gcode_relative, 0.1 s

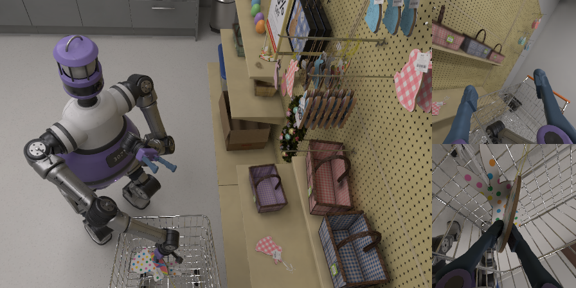R 550 -145 613, -19 -25 -95, -7 -96 27, 3. L 445 26 1089, 99 -3 13, -11 -73 68, 100. Camera 1007 -469 2306, -33 48 -81, 76 65 8

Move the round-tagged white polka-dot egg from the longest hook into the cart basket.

T1 G91 G1 X-0.1 Y0.0 Z-0.5 A-0.1 B0.0 C0.0 S43.3
